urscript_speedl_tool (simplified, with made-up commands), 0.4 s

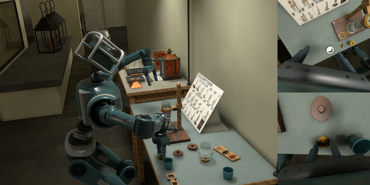R 66 870 1362, 0 100 0, 43 0 -91, 38. L 56 629 1884, 22 97 -11, -48 0 -88, 92. Base. Camera 897, -2 35 94, 100 7 0

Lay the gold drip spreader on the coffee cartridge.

right: speedl(in_tool([0.000, 0.001, 0.001, 0.00, 0.00, 0.00]), a=5)
right: rq_move(255)
left: speedl(in_tool([0.000, 0.000, 0.000, 0.00, 0.00, 0.00]), a=5)
left: rq_move(42)
set_base([0.000, 0.000, 0.000])
